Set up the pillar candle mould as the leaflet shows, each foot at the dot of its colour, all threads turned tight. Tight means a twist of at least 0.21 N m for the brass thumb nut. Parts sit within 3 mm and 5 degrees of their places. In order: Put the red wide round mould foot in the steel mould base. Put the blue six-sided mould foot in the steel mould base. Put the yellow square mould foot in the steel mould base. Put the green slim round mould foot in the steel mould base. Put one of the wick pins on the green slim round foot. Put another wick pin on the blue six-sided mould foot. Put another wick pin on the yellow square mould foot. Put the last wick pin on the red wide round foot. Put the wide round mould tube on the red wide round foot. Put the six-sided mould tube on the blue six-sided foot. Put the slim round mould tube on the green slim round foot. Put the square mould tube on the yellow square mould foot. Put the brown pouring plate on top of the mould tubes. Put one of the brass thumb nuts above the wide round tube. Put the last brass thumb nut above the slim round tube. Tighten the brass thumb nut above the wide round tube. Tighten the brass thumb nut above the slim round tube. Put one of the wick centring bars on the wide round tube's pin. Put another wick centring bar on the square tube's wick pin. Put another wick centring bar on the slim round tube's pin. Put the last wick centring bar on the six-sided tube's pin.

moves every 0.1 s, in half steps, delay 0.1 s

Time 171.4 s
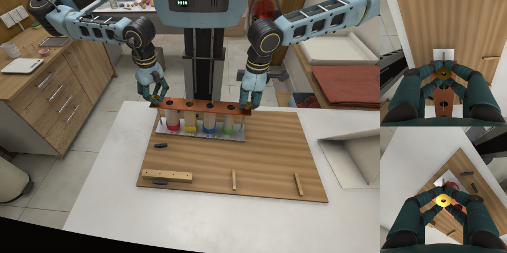C550 R466612378500600500584500554001t519491630i519508630m481510630r481491630e397552409 L544612364500600500471500404002t519509630i519491630m481492630r481510630e617538379

R500500502500634500500 L500500502500646500500e495492495
R498498502500634500500 L498500502500646500500
R498498502500634500500 L498500502500646500500
R498498502500634500500 L498498502500646500500
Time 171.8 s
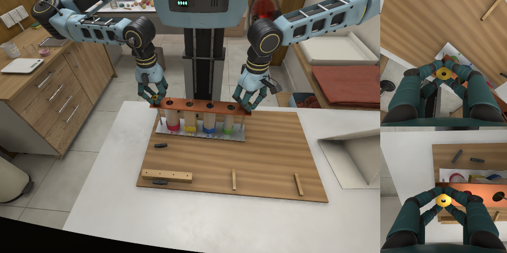C550 R466612378500600500597500477001t519491630i519508630m481510630r481491630e397555410 L544612364500600501408500460002t519509630i519491630m481492630r481510630e616537379

R498500502500634500500e503510504 L498498502500646500500e497490496
R500500502500634500500 L498500502500648500500
R498498502500634500500 L498500502500648500500
R498498502500632500500 L498500502500646500500
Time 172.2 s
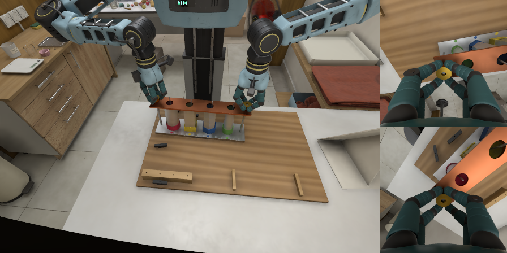C550 R466612378500600500551500414000t519491630i519508630m481510630r481491630e397558410 L544612364500600500411500545002t519509630i519491631m481492630r481509630e616535378

R498498502500632500500 L498500502500646500500e498492498
R498500502500634500500 L498500502500646500500
R498500502500634500500 L498498502502646500500
R500498502498634500500 L499498504502646500500e495492497
